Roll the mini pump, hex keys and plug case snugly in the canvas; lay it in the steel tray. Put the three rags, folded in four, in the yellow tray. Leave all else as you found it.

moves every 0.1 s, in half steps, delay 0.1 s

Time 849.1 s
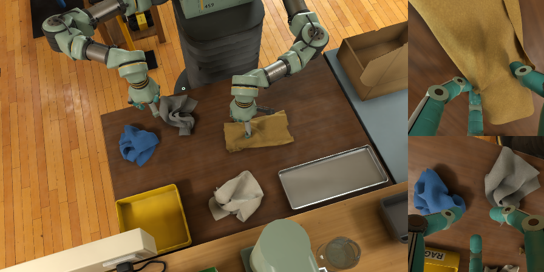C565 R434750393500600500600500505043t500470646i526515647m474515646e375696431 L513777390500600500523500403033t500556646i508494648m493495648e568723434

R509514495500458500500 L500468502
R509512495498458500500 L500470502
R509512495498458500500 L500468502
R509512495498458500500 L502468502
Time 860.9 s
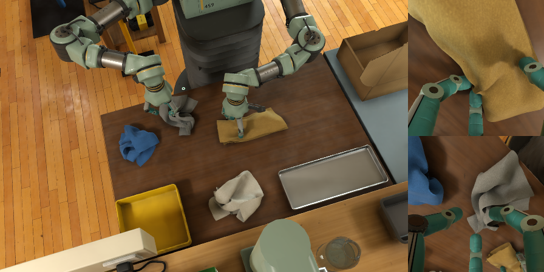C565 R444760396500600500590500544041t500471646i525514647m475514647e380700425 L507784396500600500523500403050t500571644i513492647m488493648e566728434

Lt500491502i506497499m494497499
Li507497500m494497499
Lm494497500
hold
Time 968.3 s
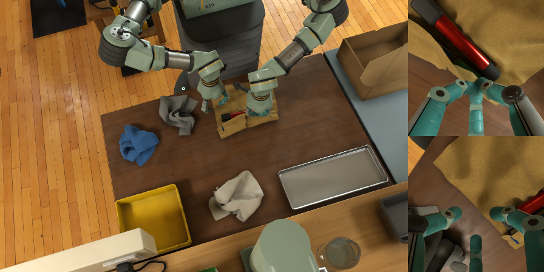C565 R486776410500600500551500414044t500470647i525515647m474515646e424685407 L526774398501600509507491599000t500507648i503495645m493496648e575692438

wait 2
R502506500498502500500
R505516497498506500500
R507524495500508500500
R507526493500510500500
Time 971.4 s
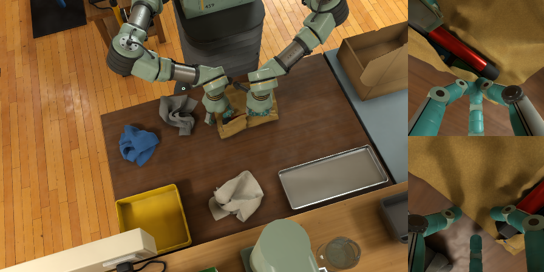C565 R489784402500600500544500410044t500470647i526515647m474515646e427691404 L526774398501600509507491599000t500507648i503495645m493496648e575692438

R477472527500486500500 L499496504
R477474527500472500500 L499496506
R478474525500460500500 L499496508
R476476524500454500500 L499496508
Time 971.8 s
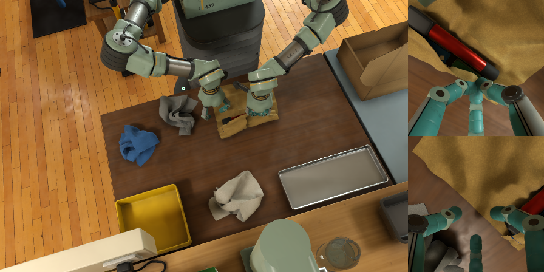C565 R486780405500600500549500413044t500470647i526515647m474515646e423688406 L526774398501600509507491599000t500507648i503495645m493496648e575691438

R476476524500452500500 L501496508
R476476524500452500500 L500496510
R476474524500452500500 L498494510
R478474525500450500500 L498496510
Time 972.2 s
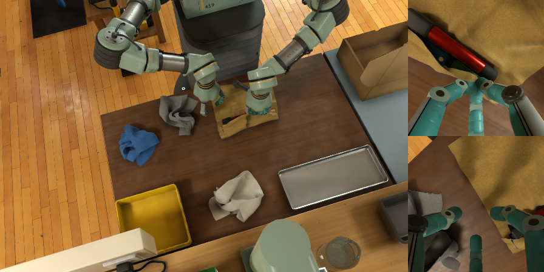C565 R482777409500600500569500427044t500470647i526515647m474515646e418687407 L526774399501600509507491599000t500507648i503495645m493496648e575691438

R482480525500450500500 L498496512498496500500
R488486524500448500500 L497498516496492501500
R492492523500448500500 L497498518494488501500
R494494521500448500500 L497500520494488501500
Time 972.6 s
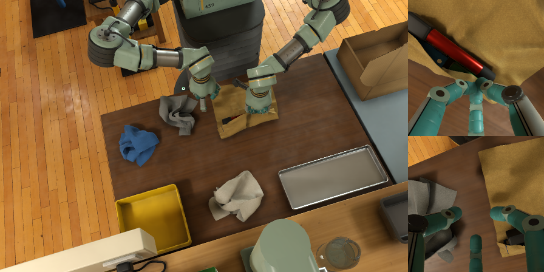C565 R479774412500600500585500448044t500470647i526515647m474515646e414687409 L526774400501600508506492599000t500507648i503495645m493496648e576690439

R494496521500448502500 L497500520494486501500
R494494521500448500500 L497500520494486499500
R494494521500448500500 L495500519494486499500
R494494521498448500500 L497500520494488499500
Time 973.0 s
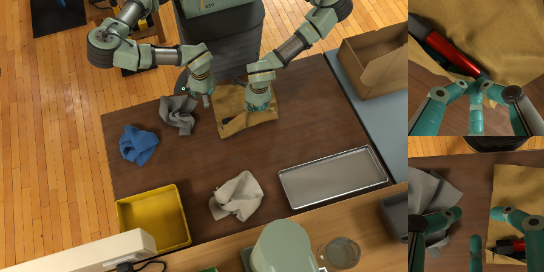C565 R478773415500600500596500474044t500470647i526515647m474515646e413688408 L525774403500600505499495600000t500507648i503495645m493496648e577688440

R496494522498448500500 L495500519494488501500
R497494520500450500500 L497500520494488501500
R499496518500450500500 L497502518
R502498514500450500500 L497506516496494499500
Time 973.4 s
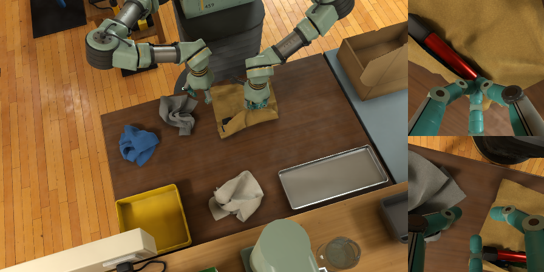C565 R477773418500600500600500501044t500470647i526515647m474515646e412690409 L524774406500600502492498600000t500507648i503495645m493496648e578686441

R504498513500450500500 L497508516
R506498511500452500500 L498510514
R506500511500452502500 L498510514
R508500512500452500500 L498512514
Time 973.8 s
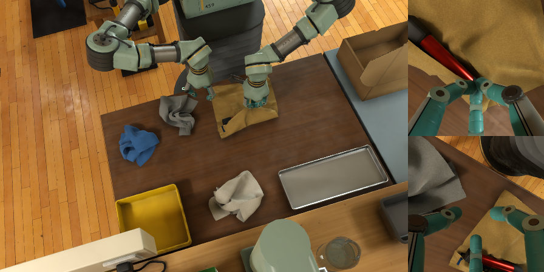C565 R477773420500600500596499527044t500470647i526515647m474515646e411691408 L524776407500600500490500599000t500507648i503495645m493496648e578686441

R508500512500450500500 L498512514
R506498511500450500500 L498512514
R505498509498452500500 L498512512
R505500509498452500500 L498512510
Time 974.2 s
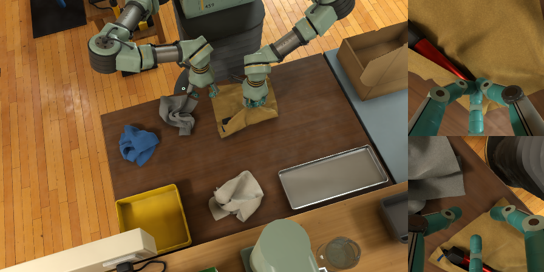C565 R478773421500600500586500552044t500470647i526515647m474515646e413693407 L523778409500600500490500599000t500507648i503495645m493496648e578687441

R505500507498452500500 L499514506
R503500507500452500500 L499514504
R503498507500452500500 L499514504
R503498507500452500500 L499514504
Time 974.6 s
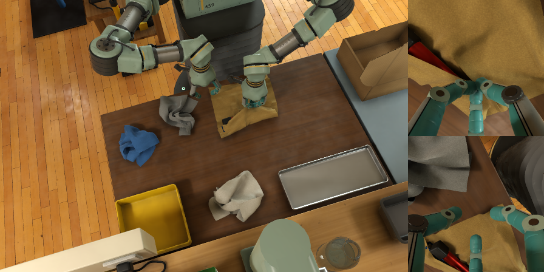C565 R479773422500600500570500572044t500470647i526515647m474515646e413695407 L523780410500600500490500599000t500507648i503495645m493496648e578688440

R503500507500450500500 L499514506
R503500507500452500500 L501514506
R503498505500466500500 L501510504
R503498505500480500500
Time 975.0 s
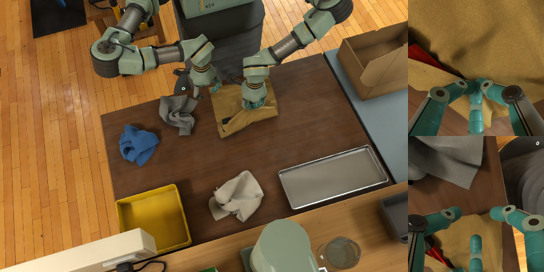C565 R479773423500600500549500587044t500470647i526515647m474515646e413697406 L523783410500600500490500599000t500507648i503495645m493496648e577690440

hold
hold
hold
hold
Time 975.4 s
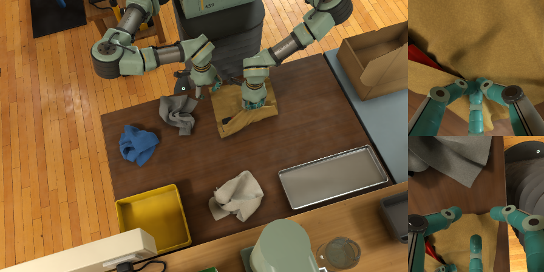C565 R479773423500600500541499591044t500470647i526515647m474515646e413698406 L523784410500600500490500599000t500507648i503495645m493496648e577690439

Rt500503499i497498499m502499499 Lt500477485i480515483m527516478
Rt500506498i493496498m507496498 Lt500494493i496506493m510506490
Rt500502500i498499500m502499500 Lt500515499i514495501m490494498
Rt500504499i496497499m505497499 Lt500519499i521491502m483490499
Rt500498501i502501501m498501501 Lt500521500i524489504m480488501
Ri502501501 Lt500511500i514493502m484490501
